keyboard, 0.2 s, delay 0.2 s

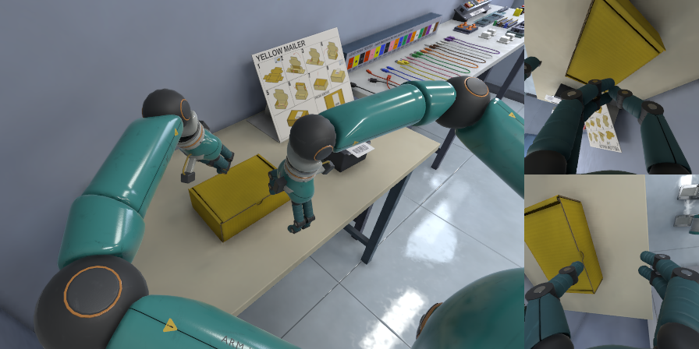R 51 508 436, -12 97 22, 49 25 -84, 80, tips 0 -49 145, 12 48 146, -12 47 146. L -99 461 525, 23 87 44, -94 8 33, 0, tips 0 4 144, 12 -4 146, -12 -6 146. Base. Camera 1444, 0 68 73, 100 0 0

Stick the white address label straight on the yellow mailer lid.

B 2 -1 0.1
